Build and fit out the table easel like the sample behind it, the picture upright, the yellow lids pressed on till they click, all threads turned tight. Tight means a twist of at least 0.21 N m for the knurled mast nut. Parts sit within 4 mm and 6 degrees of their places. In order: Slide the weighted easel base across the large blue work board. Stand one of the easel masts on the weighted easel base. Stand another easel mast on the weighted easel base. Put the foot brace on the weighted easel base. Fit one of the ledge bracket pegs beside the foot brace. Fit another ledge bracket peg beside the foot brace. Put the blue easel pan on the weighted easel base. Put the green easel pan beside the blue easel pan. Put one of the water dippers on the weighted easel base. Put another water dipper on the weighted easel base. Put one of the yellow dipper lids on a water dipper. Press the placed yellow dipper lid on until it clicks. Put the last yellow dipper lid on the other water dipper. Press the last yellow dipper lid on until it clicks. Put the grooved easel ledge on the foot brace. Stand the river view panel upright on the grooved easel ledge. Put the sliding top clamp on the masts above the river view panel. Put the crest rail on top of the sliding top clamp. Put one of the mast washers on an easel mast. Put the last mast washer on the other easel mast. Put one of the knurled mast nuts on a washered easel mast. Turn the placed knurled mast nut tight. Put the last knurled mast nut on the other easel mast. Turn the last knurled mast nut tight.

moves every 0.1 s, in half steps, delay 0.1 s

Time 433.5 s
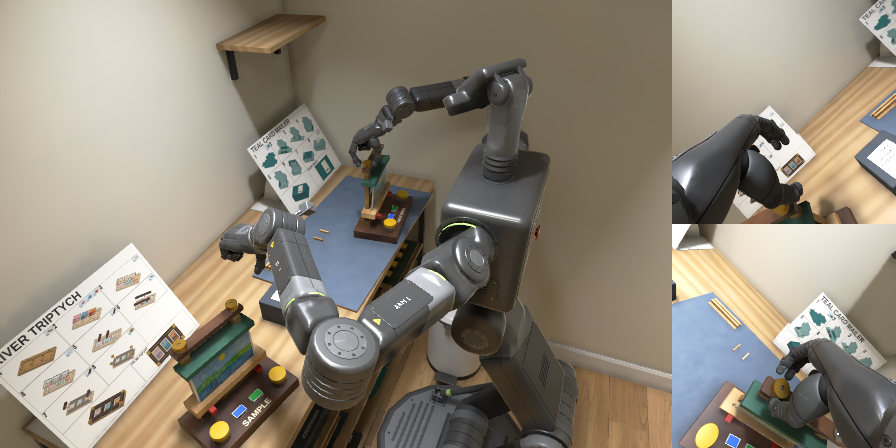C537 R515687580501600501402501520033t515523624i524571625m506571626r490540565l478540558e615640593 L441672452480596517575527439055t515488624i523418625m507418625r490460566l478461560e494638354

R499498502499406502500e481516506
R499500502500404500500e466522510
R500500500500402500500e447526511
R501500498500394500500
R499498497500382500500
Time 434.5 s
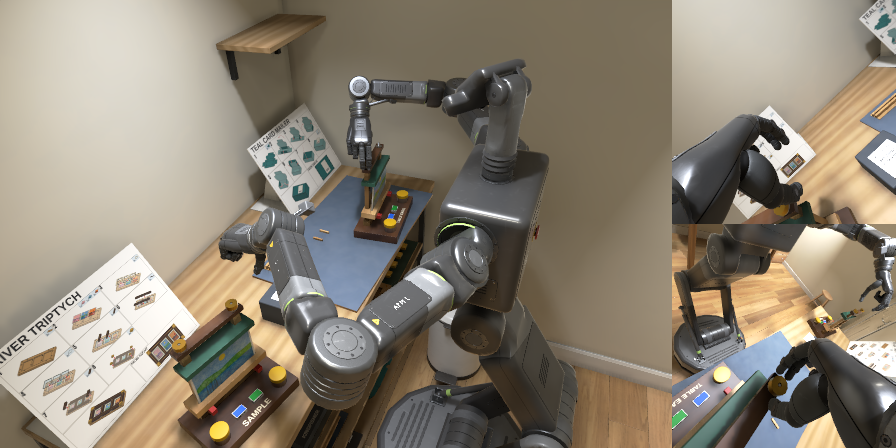C537 R514687580500600500497500400033t515523624i524571625m506571626r490540566l478540559e586645594 L440672452480596517575526439055t515488624i524418625m507418625r490460566l478461560e494638354

hold
hold
hold
hold
R504498500501502498500t500503500i500497500m501496500
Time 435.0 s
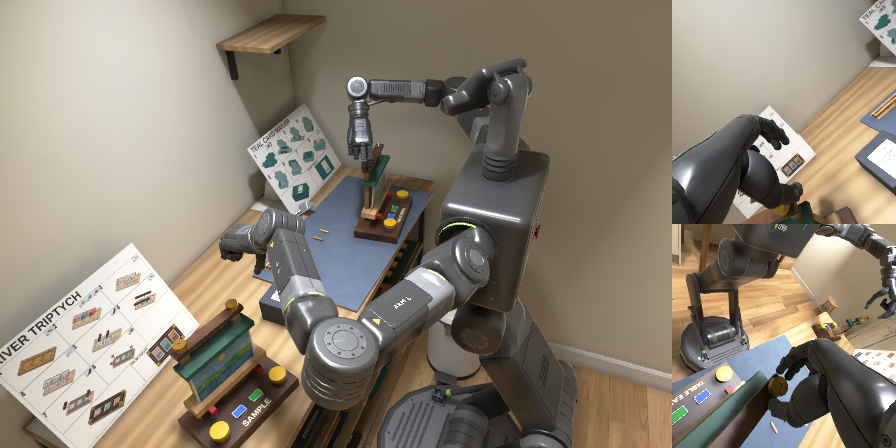C537 R514687580500600500500500400033t515523624i524571625m506571626r490540566l478540559e585644594 L441672452480596517575527439055t515488624i524418625m507418625r490460566l478461560e494638354

R509498500501504498500t500508500i500491500m501494500
R509498500500508500500t500505500i500495500m500494499
R504498500500510500500t500504500i500494500m500494500
R503498499500516500500i499498499m500498499
R503500499500524500500t501507498i499496499m500497499r500500498l501500499
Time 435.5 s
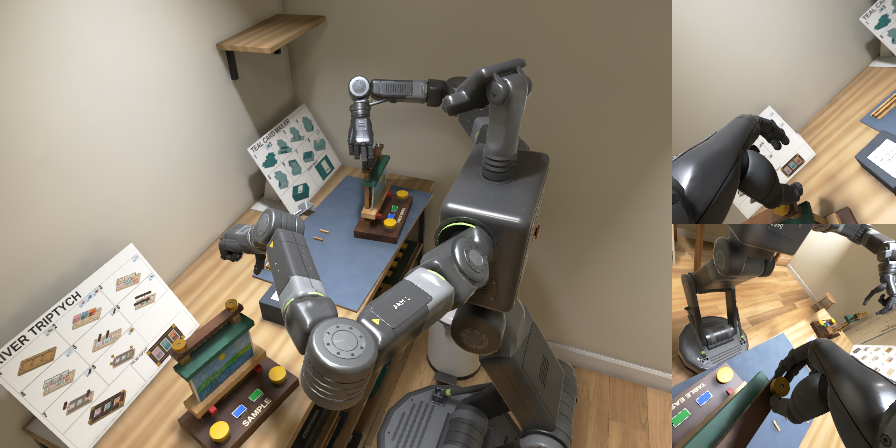C537 R515687580500600500496500400023t514527625i524565626m506565626r490540566l478540559e587644594 L440672452480596517575527439055t515488624i524418625m507418625r490460566l478461560e494638354

R502498501500538500500t502512497i499496499m500496498r500500497l501500497
R503498499500554500500i499495499
R503498499502578501500t503512497i499494498m499494498r500500497l501500497
R503498499502598501500i499493498r500500497e590500499
R503498499501608503500t503513497m500493498l500500498
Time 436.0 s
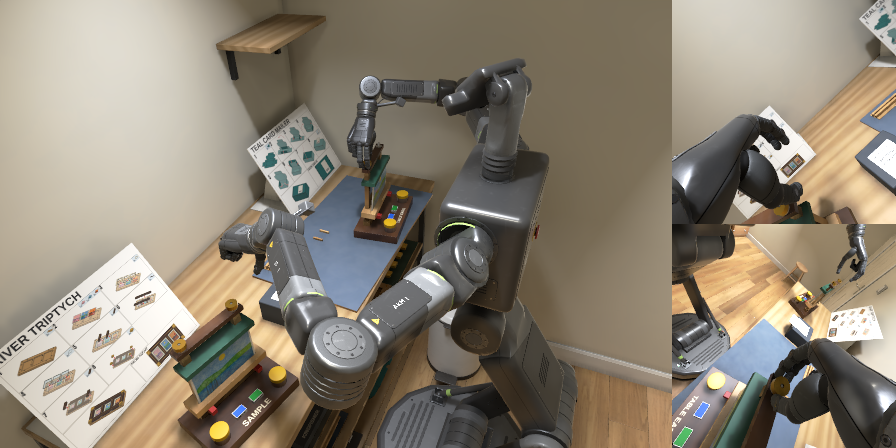C537 R515687580501600501457501410020t514529624i524564625m506565625r490540563l479540556e597645595 L440672452480596517575526439055t515488624i524418625m507418625r490460566l478461560e494638354

R501498498499610502500m500494498r500500497l500500498
R500498500499604502500l500500498
R498498499500600500500r500501497l500501498
R498498499502596501500
R498498499502596501500
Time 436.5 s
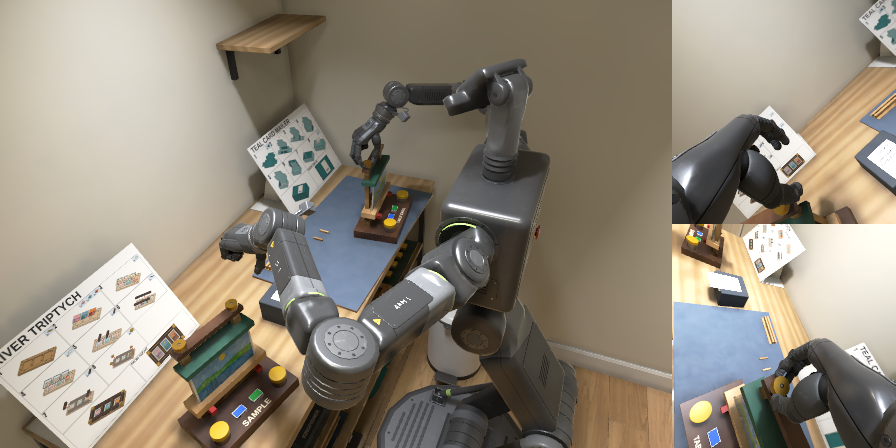C537 R515687580501600500403501477020t514529624i524564625m506564625r490540559l479540553e614646594 L441672452480596517575527439055t515488624i524418625m507418625r490460566l478461560e494638354

R498500499500596500500i499493498r499501498l500501499e486484502
R498500499500600500500
R498498499500606500500
R498500499502612501500r500502499
R497500501503614499500e396462501
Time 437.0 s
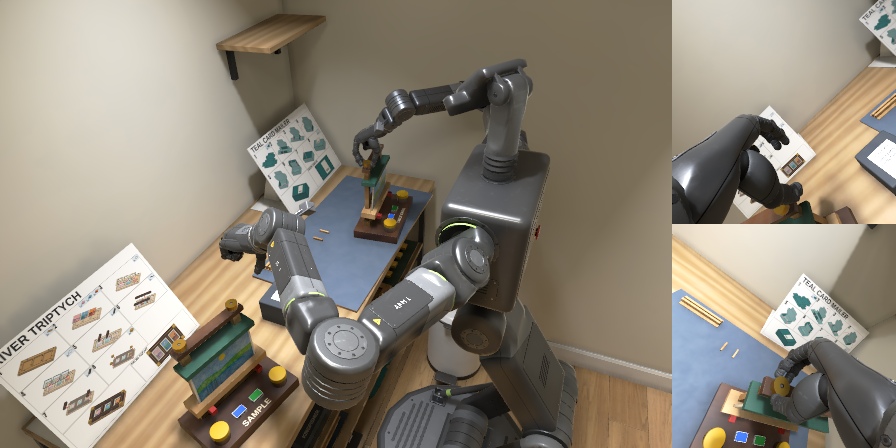C537 R515687580501600500418501558020t514529624i524564625m506564625r490542556l478542551e609643594 L441672452479596517575527439055t515488624i523418625m507418625r490460566l478461560e494638354

R499498502501614498500
R500498500501614498500e387458483
R501500498501616498500e391442471
R501500498501606498500e407428462
R502498501501572498500e442442468
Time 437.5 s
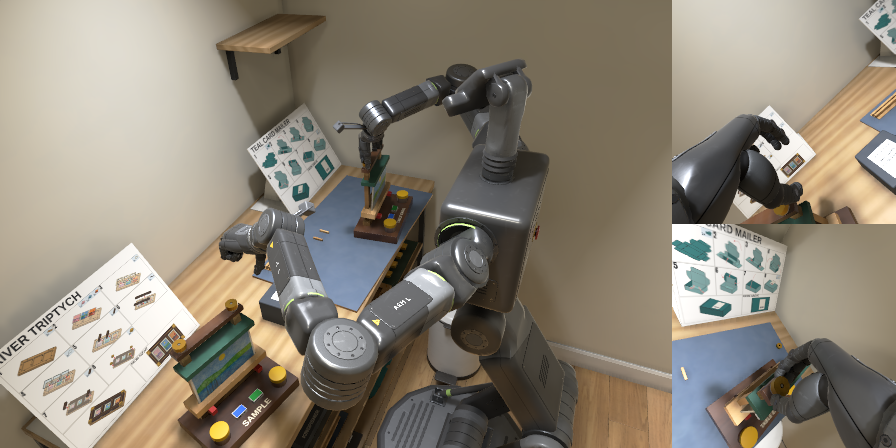C537 R515687580500600500502500600020t514529624i524564625m506564625r490543556l478542551e584633592 L440672452480596517575526439055t515488624i524418625m507418625r490460566l478461560e494638354

hold
hold
hold
hold
hold
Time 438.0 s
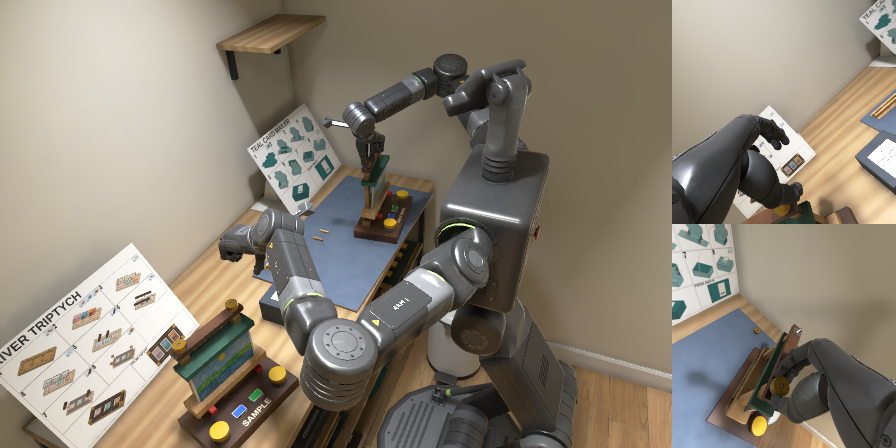C537 R515687580501600501533499594020t514529624i524564625m506564625r490543556l478542551e576626588 L440672452480596517575527439055t515488624i524418625m507418625r490460566l478461560e494638354

R499498497t502510498i499495499m500496499
R497496496500496500500t501503499i500498499m500499499e500488496
R498496499500486500500t500499500i500501500m500501500e507480495
R500498500500470500500t500499500i500501500
R502498501499436502500t500498500i500502500m500502500
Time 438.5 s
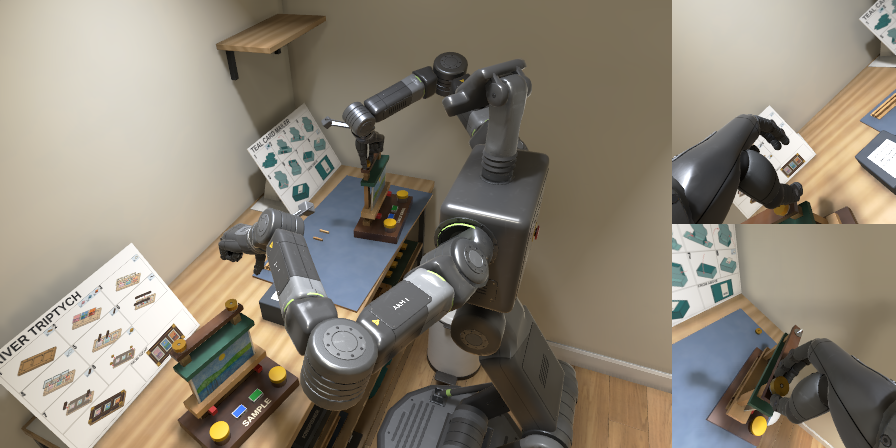C537 R514687580501600500529499596022t515528624i524565625m506565625r490543556l478542551e576624587 L440672452480596517575526439055t515488624i524418625m507418625r490460566l478461560e494638354

R503498499497402501500t500498500i500502500m500503500
R504498500498382499500t500495500i500505500m500506500r500499501l500499501
R504498500500380500500m500506500r500499502l500498504
R504500502499384502500m500503500r500498506l500499503e612556514
R502498501499386502500r500499504l501498503
